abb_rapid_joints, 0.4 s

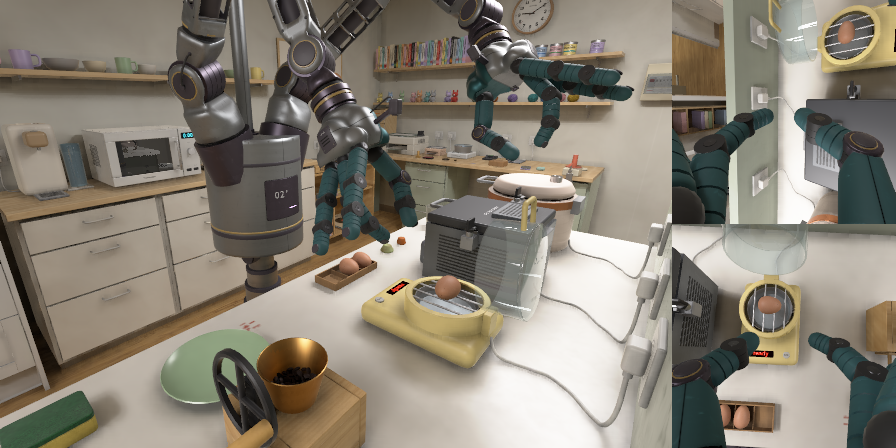R joints -23 36 -33 119 146 7 -64, 771 -233 220, 56 4 -83, 6 -100 0, 73, tips 0 -52 232, 37 165 206, 0 50 235, -37 165 206. L joints 5 39 16 91 -19 21 9, 907 26 354, 51 -39 -77, -84 -1 -55, 30, tips 0 30 232, 37 -164 207, 0 -28 235, -37 -164 206. Torso joints 217. Camera 1118 -776 436, -63 70 -33, 74 67 -1
T_ROB_R: MoveAbsJ [-22.6,35.6,-33.2,118.8,146.2,6.8,-64.2], vmax, fine, tool0;
T_ROB_R: g_MoveTo 73.4;
T_ROB_R: Set_thumb [0.0,-52.1,231.6];
T_ROB_R: Set_index [36.8,164.7,206.2];
T_ROB_R: Set_middle [0.0,49.6,234.7];
T_ROB_R: Set_ring [-36.8,164.7,206.2];
T_ROB_L: MoveAbsJ [4.6,39.0,15.9,90.9,-19.2,20.8,9.0], vmax, fine, tool0;
T_ROB_L: g_MoveTo 30.2;
T_ROB_L: Set_thumb [0.0,30.3,232.4];
T_ROB_L: Set_index [36.8,-164.4,206.5];
T_ROB_L: Set_middle [0.0,-28.2,235.1];
T_ROB_L: Set_ring [-36.8,-164.5,206.5];
Set_torso [217.5];

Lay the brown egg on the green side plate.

T_ROB_R: MoveAbsJ [-24.4,45.7,-33.8,110.9,143.2,8.4,-55.0], vmax, fine, tool0;
T_ROB_R: Set_thumb [0.0,-51.7,231.0];
T_ROB_R: Set_index [36.9,164.7,205.9];
T_ROB_R: Set_middle [0.0,49.8,234.1];
T_ROB_R: Set_ring [-36.9,164.7,205.9];
T_ROB_L: MoveAbsJ [4.3,39.1,15.6,90.6,-19.3,21.2,9.2], vmax, fine, tool0;
T_ROB_L: g_MoveTo 30.3;
T_ROB_L: Set_thumb [0.0,30.5,232.3];
T_ROB_L: Set_index [36.9,-164.4,206.6];
T_ROB_L: Set_middle [0.0,-28.3,235.1];
T_ROB_L: Set_ring [-36.9,-164.4,206.6];
